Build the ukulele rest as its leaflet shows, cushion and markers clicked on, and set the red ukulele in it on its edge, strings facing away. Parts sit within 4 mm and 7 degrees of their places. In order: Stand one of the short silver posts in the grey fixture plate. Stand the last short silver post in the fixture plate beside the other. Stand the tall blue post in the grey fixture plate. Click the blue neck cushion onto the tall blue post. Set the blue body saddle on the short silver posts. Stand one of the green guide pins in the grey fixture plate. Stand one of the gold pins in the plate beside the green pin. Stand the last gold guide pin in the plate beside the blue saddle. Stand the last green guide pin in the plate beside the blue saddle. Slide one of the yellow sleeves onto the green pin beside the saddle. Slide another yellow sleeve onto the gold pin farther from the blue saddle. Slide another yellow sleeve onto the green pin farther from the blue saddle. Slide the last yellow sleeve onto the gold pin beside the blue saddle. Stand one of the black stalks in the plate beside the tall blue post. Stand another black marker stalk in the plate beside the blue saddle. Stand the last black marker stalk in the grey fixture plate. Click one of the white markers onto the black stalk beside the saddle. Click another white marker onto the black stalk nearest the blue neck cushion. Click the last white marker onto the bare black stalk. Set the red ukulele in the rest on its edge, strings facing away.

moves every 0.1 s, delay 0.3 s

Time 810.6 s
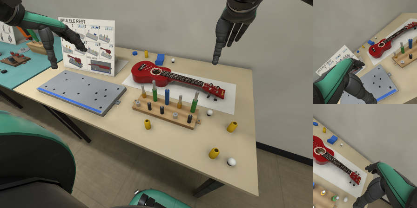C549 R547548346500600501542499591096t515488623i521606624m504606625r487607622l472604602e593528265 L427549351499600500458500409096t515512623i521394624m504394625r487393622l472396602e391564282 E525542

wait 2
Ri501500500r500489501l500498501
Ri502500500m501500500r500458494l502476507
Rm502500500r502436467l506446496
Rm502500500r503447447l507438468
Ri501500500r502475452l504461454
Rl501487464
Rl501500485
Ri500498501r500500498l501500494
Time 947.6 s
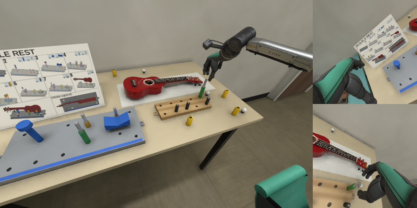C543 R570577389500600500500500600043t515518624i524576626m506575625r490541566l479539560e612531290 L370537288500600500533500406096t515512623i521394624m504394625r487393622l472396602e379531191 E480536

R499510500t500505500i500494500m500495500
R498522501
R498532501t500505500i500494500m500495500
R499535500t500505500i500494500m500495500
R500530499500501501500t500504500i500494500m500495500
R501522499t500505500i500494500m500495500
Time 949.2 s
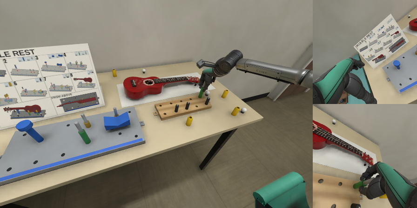C543 R569595390500600500501500600015t515529625i524558626m506559626r490541566l479539560e611534292 L370537288500600500533500406096t515512623i521394624m504394625r487393622l472396602e379531191 E480536

Rm500496498r500500497l501501497
hold
Rt502510498i498493498r500500497
Rr500500497l500500498
Rt502511497l500500498
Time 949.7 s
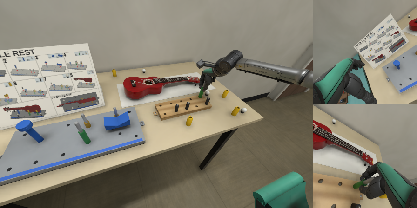C543 R569595390500600500501500600013t514531624i525558626m506560625r490541561l479540555e611534292 L370537288500600500533500406096t515512623i521394624m504394625r487393622l472396602e379531191 E480536

R500499500r500501497l500500498
Rm500495498l500501498
hold
Rr499501498
Rt502512497i498492497l500501499
R500494500r499501499
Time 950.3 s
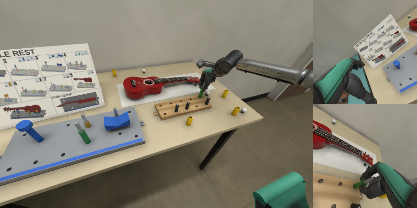C543 R569595390500600500501500600013t515531624i524558626m507560625r491541557l479541551e611534292 L370537288500600500533500406096t515512623i521394624m504394625r487393622l472396602e379531191 E480536

R500484500r500501499
R496474497500499500500t502513496
R490466493500498499500e502491497
R479466486500497500500e501489499
R466474478500497500500e500493499
R458486472500497500500
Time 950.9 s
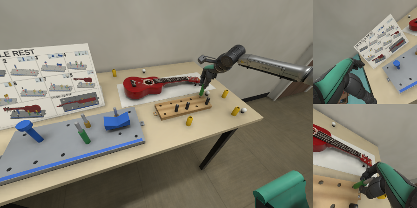C543 R567586389500600500500500600013t515531624i524558626m507559625r490543556l478542551e612533291 L370537288500600500533500406096t515512623i521394624m504394625r487393622l472396602e379531191 E480536

R455492471500496500500
R455496470499495500500
R455497470499495500500
R454497470499495500500
R454496470500495500500
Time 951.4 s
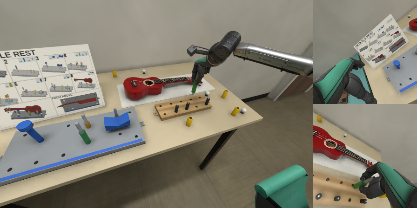C543 R548578376500600501494499600013t515531624i524558626m507560625r490543556l478542551e611531292 L370538288500600500533500406096t515512623i521394624m504394625r487393622l472396602e379531191 E480536

R455496470500495500500e485491515
R455497470499495500500e481490517
R455497471499495500500e479492518
R454496470500495500500e475490519
R455496470500495500500
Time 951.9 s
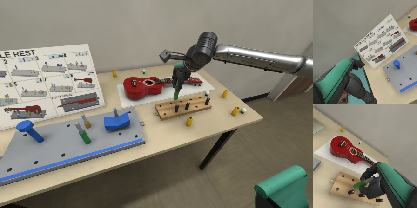C543 R523576360500600501484499599013t515531624i524558626m507560625r490543556l478542551e603527299 L370537288500600500533500406096t515512623i521394624m504394625r487393622l472396602e379531191 E480536

R455497470500495500500
R454497470499495500500
R454497471499495500500
R455499471500495501500
R456504470500496501500
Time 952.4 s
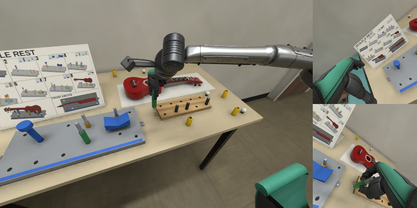C543 R498575344501600501475500597012t515531624i524558626m507560625r490543556l478542551e587522310 L370537288500600500533500406096t515512623i521394624m504394625r487393622l472396602e379531191 E480536

R460514473500496500500e458498511
R467526478500497500500
R478531485500498501500
R490528493
R498519498500499500500
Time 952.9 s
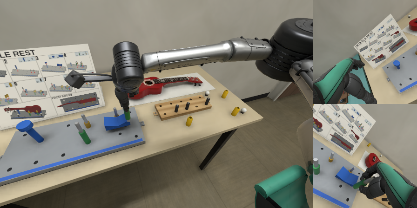C543 R474579329501600500468500595012t515531624i524558626m507560625r490543556l478542551e565521317 L370537288500600500533500406096t515512623i521394624m504394625r487393622l472396602e379531191 E480536

R500508499t503512496m499494497
hold
hold
hold
R500499500500500501500t502513497i499492497m500496498
